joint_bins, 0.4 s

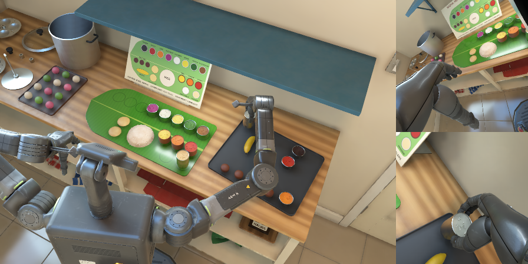R joints 95 55 -72 60 81 -64 -1, 663 -452 110, 1 1 -100, 100 9 1, 47, tips 15 16 124, 24 77 125, 6 78 125, -10 42 57, -22 42 51. L joints 153 49 -65 136 126 -107 94, 225 157 324, 0 0 -100, -100 0 0, 96, tips 15 12 123, 21 -106 124, 4 -106 125, -13 -107 122, -28 -104 102. Torso joints 185. Base. Camera -357 -304 1307, 60 5 -80, 11 -99 3

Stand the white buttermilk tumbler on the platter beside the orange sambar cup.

133 138 119 164 124 124 154 85 128 128 128 128 128 128 128 128 128 128 128 128 128 128 128 128 128 128 128 128 128 128 255 128 128 128 128 128 128 128 128 128 128 128 128 128 128 128 128 128 128 128
